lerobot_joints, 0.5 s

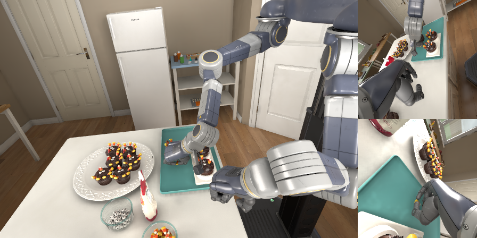R joints -24 74 -113 44 52 -80 83, 528 68 14, -4 -42 -91, 100 -10 0, 1, tips 17 34 106, 18 56 108, 7 44 69, -10 41 61, -21 40 55. L joints 65 31 -28 99 59 -115 -63, 391 354 147, 1 0 -100, -58 81 0, 9, tips 18 -30 106, 18 -65 108, 7 -43 74, -10 -40 66, -22 -39 59. Torso joints 719. Base. Camera 495 651 575, 1 -86 -52, -99 5 -10
{"right_j1.pos": -24.5, "right_j2.pos": 73.8, "right_j3.pos": -113.1, "right_j4.pos": 44.4, "right_j5.pos": 52.2, "right_j6.pos": -80.2, "right_j7.pos": 82.6, "right_grip.pos": 1, "right_thumb_x.pos": 17.5, "right_thumb_y.pos": 34.0, "right_thumb_z.pos": 106.1, "right_index_x.pos": 18.5, "right_index_y.pos": 56.4, "right_index_z.pos": 108.2, "right_middle_x.pos": 6.5, "right_middle_y.pos": 43.7, "right_middle_z.pos": 68.7, "right_ring_x.pos": -10.0, "right_ring_y.pos": 41.4, "right_ring_z.pos": 60.8, "right_little_x.pos": -21.4, "right_little_y.pos": 39.9, "right_little_z.pos": 55.3, "left_j1.pos": 64.9, "left_j2.pos": 31.5, "left_j3.pos": -27.5, "left_j4.pos": 99.4, "left_j5.pos": 59.2, "left_j6.pos": -115.3, "left_j7.pos": -62.7, "left_grip.pos": 9, "left_thumb_x.pos": 17.7, "left_thumb_y.pos": -29.9, "left_thumb_z.pos": 106.5, "left_index_x.pos": 17.5, "left_index_y.pos": -64.6, "left_index_z.pos": 107.7, "left_middle_x.pos": 6.7, "left_middle_y.pos": -43.1, "left_middle_z.pos": 74.0, "left_ring_x.pos": -10.1, "left_ring_y.pos": -40.3, "left_ring_z.pos": 65.8, "left_little_x.pos": -21.5, "left_little_y.pos": -39.1, "left_little_z.pos": 59.4, "t1.pos": 719.5, "forward.pos": 0.0, "left.pos": 0.0, "turn_left.pos": 0.0}

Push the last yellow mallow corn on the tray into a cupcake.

{"right_j1.pos": -16.4, "right_j2.pos": 82.0, "right_j3.pos": -113.1, "right_j4.pos": 66.2, "right_j5.pos": 48.2, "right_j6.pos": -81.2, "right_j7.pos": 91.8, "right_grip.pos": 0, "right_thumb_x.pos": 18.1, "right_thumb_y.pos": 35.6, "right_thumb_z.pos": 104.9, "right_index_x.pos": 19.4, "right_index_y.pos": 53.7, "right_index_z.pos": 106.8, "right_middle_x.pos": 6.5, "right_middle_y.pos": 43.7, "right_middle_z.pos": 69.4, "right_ring_x.pos": -10.1, "right_ring_y.pos": 41.1, "right_ring_z.pos": 61.3, "right_little_x.pos": -21.0, "right_little_y.pos": 39.9, "right_little_z.pos": 55.2, "left_j1.pos": 65.0, "left_j2.pos": 31.4, "left_j3.pos": -27.6, "left_j4.pos": 99.5, "left_j5.pos": 59.1, "left_j6.pos": -115.2, "left_j7.pos": -62.8, "left_grip.pos": 10, "left_thumb_x.pos": 17.6, "left_thumb_y.pos": -30.1, "left_thumb_z.pos": 106.5, "left_index_x.pos": 17.4, "left_index_y.pos": -64.5, "left_index_z.pos": 107.6, "left_middle_x.pos": 6.7, "left_middle_y.pos": -43.3, "left_middle_z.pos": 73.6, "left_ring_x.pos": -10.1, "left_ring_y.pos": -40.2, "left_ring_z.pos": 65.8, "left_little_x.pos": -20.8, "left_little_y.pos": -38.7, "left_little_z.pos": 59.4, "t1.pos": 720.3, "forward.pos": 0.1, "left.pos": -0.1, "turn_left.pos": 0.0}
